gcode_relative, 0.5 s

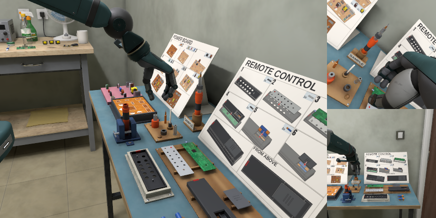R 614 153 161, 0 -1 -100, 97 25 0, 24, tips 15 27 125, 24 66 125, 6 66 125. Base. Camera 614 -568 431, 2 92 -40, 100 -1 2

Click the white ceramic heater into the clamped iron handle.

G91 G1 X2.2 Y36.4 Z-16.1 A0.4 B-0.1 C3.1 S24.1
